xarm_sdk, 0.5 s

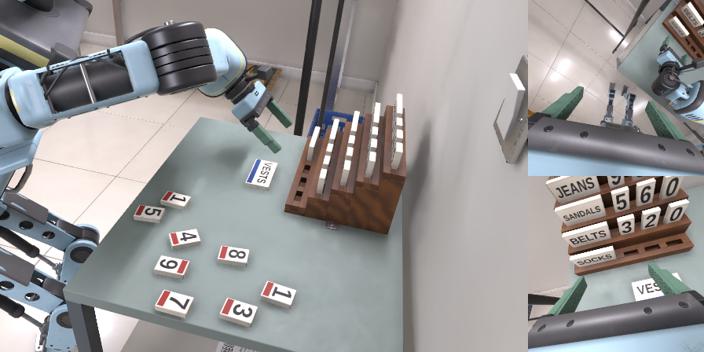R 625 -88 75, 68 -33 -66, -45 -90 -1, 109. L 475 154 384, 0 0 -100, 0 -100 0, 110. Base. Camera 356 -959 594, 22 79 -58, 97 -21 8
right.set_servo_cartesian([624.7, -88.0, 75.1, -179.1, -48.8, -27.1])
right.set_gripper_position(841)
left.set_servo_cartesian([474.5, 154.4, 383.7, 179.9, 0.0, 0.1])
left.set_gripper_position(850)
base.move(0.0, 0.0, 0.0)

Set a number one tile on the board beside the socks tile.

right.set_servo_cartesian([498.1, -158.3, 97.0, -179.4, -15.2, -27.7])
left.set_servo_cartesian([474.4, 154.1, 384.0, 180.0, 0.0, 0.1])
base.move(-0.1, -0.2, 0.0)
